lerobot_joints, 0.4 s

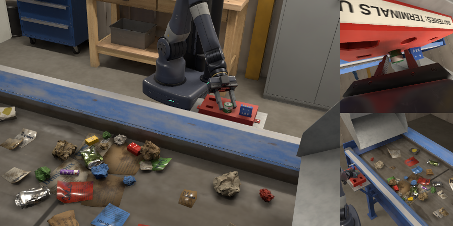R joints -71 23 121 -133 26 150, 278 414 145, 56 62 -55, -74 67 2, 45. Torso joints 505. Camera 1481 904 914, -71 -45 -54, -56 83 5
{"j1.pos": -71.1, "j2.pos": 23.1, "j3.pos": 120.7, "j4.pos": -132.7, "j5.pos": 26.0, "j6.pos": 149.8, "grip.pos": 41, "t1.pos": 505.0}

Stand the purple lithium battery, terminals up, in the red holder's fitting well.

{"j1.pos": -69.9, "j2.pos": 17.8, "j3.pos": 119.6, "j4.pos": -120.4, "j5.pos": 23.9, "j6.pos": 134.0, "grip.pos": 31, "t1.pos": 505.0}
